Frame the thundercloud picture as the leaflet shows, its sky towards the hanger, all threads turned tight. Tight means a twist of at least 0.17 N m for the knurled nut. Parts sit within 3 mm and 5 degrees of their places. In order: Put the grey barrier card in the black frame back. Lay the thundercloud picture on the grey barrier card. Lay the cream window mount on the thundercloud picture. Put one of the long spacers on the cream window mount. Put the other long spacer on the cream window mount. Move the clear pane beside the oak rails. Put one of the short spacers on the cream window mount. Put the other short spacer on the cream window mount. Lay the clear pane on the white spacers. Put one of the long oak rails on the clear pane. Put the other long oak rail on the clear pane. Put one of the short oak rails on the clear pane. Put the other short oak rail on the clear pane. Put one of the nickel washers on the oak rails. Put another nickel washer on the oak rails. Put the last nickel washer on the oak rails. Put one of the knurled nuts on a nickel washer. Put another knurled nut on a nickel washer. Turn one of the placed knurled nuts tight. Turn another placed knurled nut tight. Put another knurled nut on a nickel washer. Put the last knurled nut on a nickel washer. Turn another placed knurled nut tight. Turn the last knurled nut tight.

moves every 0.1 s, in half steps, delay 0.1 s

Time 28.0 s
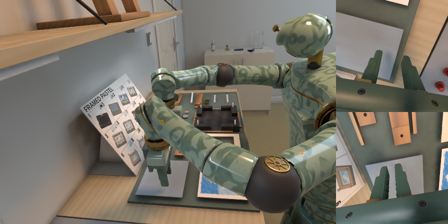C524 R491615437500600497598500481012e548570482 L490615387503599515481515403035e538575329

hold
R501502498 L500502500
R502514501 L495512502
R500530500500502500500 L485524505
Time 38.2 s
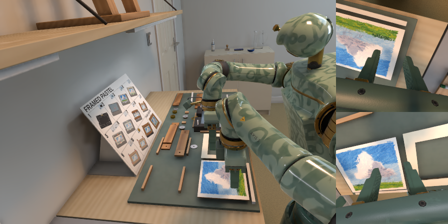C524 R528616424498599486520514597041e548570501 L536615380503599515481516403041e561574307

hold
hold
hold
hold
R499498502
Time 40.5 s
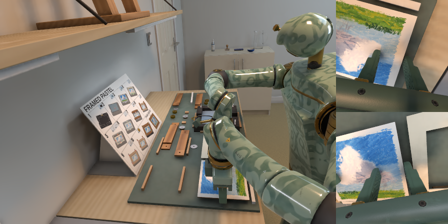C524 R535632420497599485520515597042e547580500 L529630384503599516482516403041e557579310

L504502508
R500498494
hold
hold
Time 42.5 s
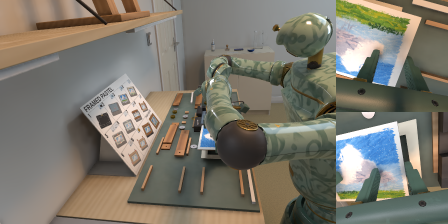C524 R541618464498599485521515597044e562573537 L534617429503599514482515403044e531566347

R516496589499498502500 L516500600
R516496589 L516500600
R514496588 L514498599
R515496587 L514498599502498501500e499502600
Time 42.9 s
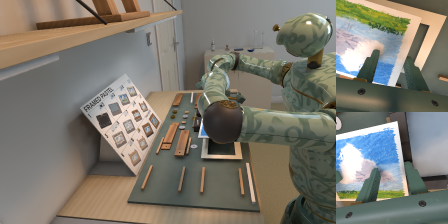C524 R545618484497599486521515597044e577573553 L537617449503599515482515403044e527564367

R514498588 L514498599
R515498587499498502500 L514500599
R515496587 L514498599
R515496587 L515498597
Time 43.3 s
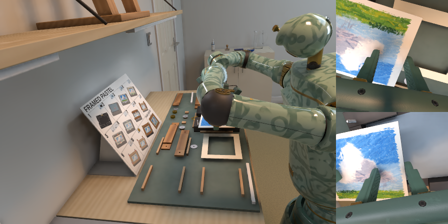C524 R548618503497599486521515597044e595575564 L539617469503599515482515403044e528564387

R515498587 L515500597
R513500580 L515502593
R512502564 L512504577
R510506548 L510506559
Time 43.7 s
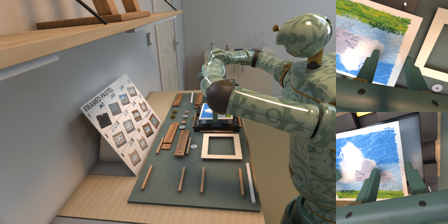C524 R551619522497599485521515597044e611576568 L542617488504599514482515403044e534564406

R505506526 L508508537
R503506510 L505508521
R503502499
L504500508502500501500
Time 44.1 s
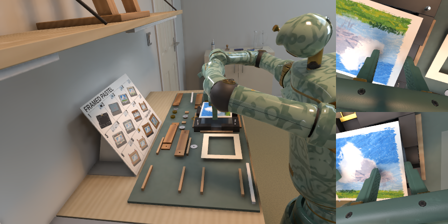C524 R552621528497599485521515597043e617577569 L543619494504599515483515403044e538566414

hold
hold
R498506495500492500500 L507508503502492501500
R498516495500488500500 L511518504503488499500
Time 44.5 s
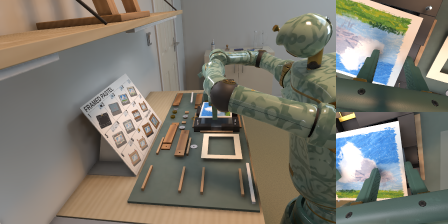C524 R552621529497599486520515597044e617578569 L543619494503599515483515403044e538567414

R498522495498490499500 L511524504503490497500
R500522494 L507524505
R501516492498498499500 L503518503
R501510492 L503510503
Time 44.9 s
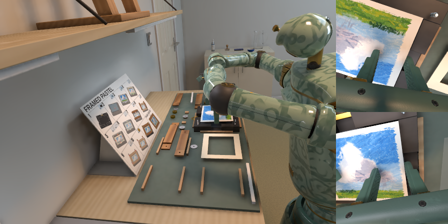C524 R552626529499599486515514598044e616579569 L544624494503599516488516402044e537569414

R497504490 L499504502
R497500490 L497500501
R497502490497498503500 L499502502499500502500
R499506491494498504500 L501504503499500504500
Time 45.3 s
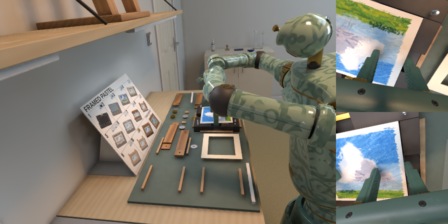C524 R551627529499599487516513598044e615579569 L543626494503599516488516402044e537570413

R501510492493498506500 L502506505498500506500
R501514492 L502510505
R503514493497498503500 L504514506499498502500
R503514493 L504516506
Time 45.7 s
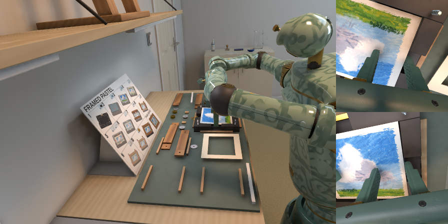C524 R551630529495599485515515598044e617580570 L543627494500599515487514402044e537570414

R503510493
hold
hold
R503504493 L505510504
R503500493 L505506504
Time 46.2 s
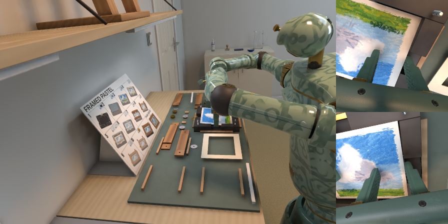C524 R551630529494599485515516598043e618580570 L543628494499599515487514402044e538570415

R505498493 L505502504501500498500
R505494493496500499500 L507498505
R505494493
L507496505501500498500
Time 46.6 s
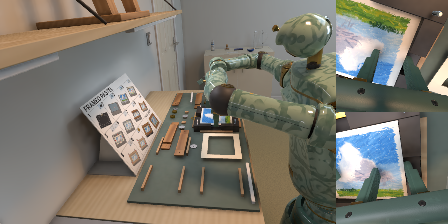C524 R552630529495599485515516597043e619580570 L543628494499599514487514402043e537570415

R505500491
R505502491 L505502504
R503504493 L505504504
R500504494 L502504505
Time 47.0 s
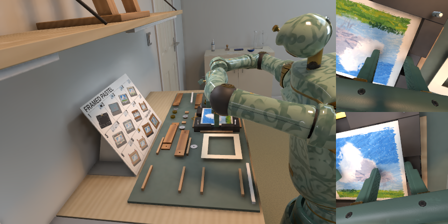C524 R552630529495599484516516597044e619580570 L544628494500599514487513402043e538570415

R500504494 L502502505
R498504493 L502502505
L502500505
hold
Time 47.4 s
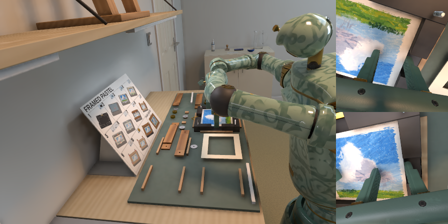C524 R552631529495599484516516597043e619580570 L544629494500599513487513402043e538571415

hold
R502500494 L501498503
R501500496 L502498501
R502500501 L501500498
R503498503 L500498494
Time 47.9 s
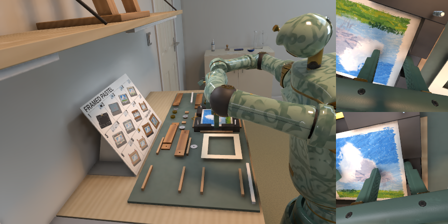C524 R552631529495599484515516597043e619580570 L544629494500599514487513402042e537571415

R504490506 L500490494
R502480505 L498478493
R502460505 L499456491
R500442500 L499440485
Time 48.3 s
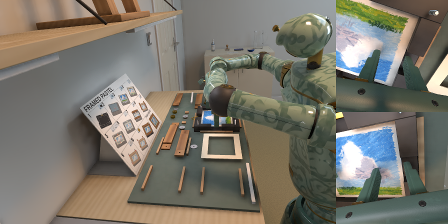C524 R552629530495598483515517597041e620580570 L543627493500599514487514402041e537569413

R497442480 L501444462
R491454454501500498500 L502458437500502500494
R482472423e434480488 L502476409501502498500e467482415
R476488399501502498494e415480481 L501490389499502497500e464494395
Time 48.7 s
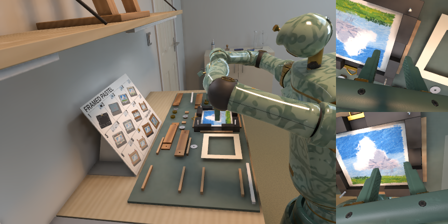C524 R551618526495598483515517597041e615578569 L543616485499599515486515402041e534562405

R474496386 L502496379499504497500
R473498383501502498500 L503498377499504497500
R474498386499502497500 L505500378499504497500
R474498386 L505500378499504497500
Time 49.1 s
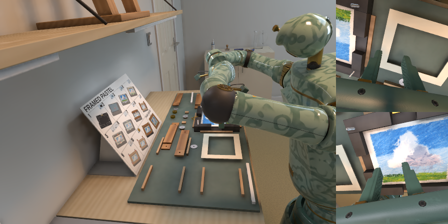C524 R545617503496599485517515597035e595574563 L543614460500599516484516403035e528560382

R475496390498502499500 L503498384e505510382
R476498399 L503498390499502497500
R482498423 L504500416
R488498451500500500500 L505500446497502497500
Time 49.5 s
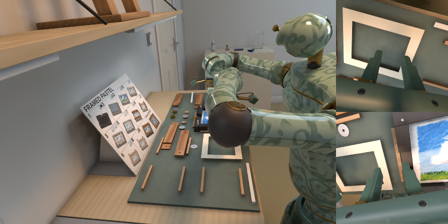C524 R539616479497599485518515597035e574573550 L544614435502599516482516403035e529562356

R495500479 L503500475
hold
hold
R502498501 L502500501500500500500
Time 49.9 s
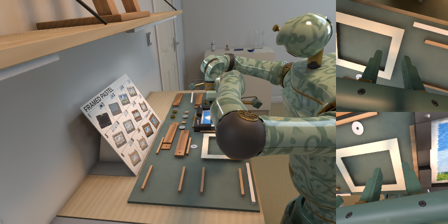C524 R537616473497599485518515597035e569573545 L544614428503599515481516403035e531562349

hold
hold
R510512497498502499500 L493512502
R517528494 L483528504
R525544490500502500500 L474544507
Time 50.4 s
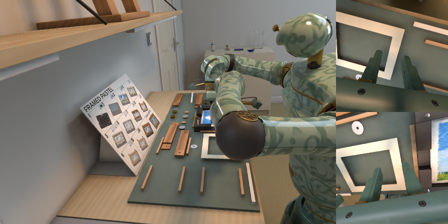C524 R538617472497599485519516597035e569574545 L544616428503599515482516403035e530563349

R530552488500502500500 L469554508500498500500
R527548491 L476548506
R517538494 L487536506
R510526497 L495526502
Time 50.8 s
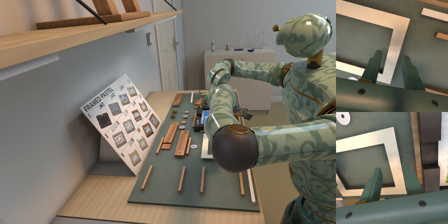C524 R543628470497599485520516597035e569580546 L538626430503599515483516403035e528571350

R504518500 L500520500
R501510498 L501510503
R500504496 L502504505
R498500493 L502500507
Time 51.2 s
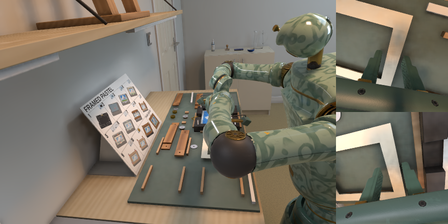C524 R544632470497599485520516597035e569583546 L537630431503599515483516403035e528574351

R499498491 L504498508
R499498491 L504498508
R501498492 L502498507
R500500494497500501500
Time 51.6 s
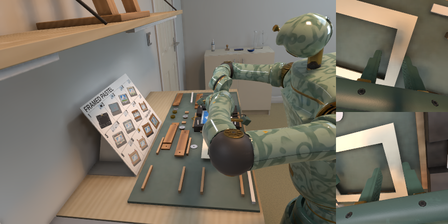C524 R544632469497599485520515597037e568583545 L537630432503599515482515403037e528574352

hold
hold
R500492494 L502492505
R500482494 L502482505e500498500
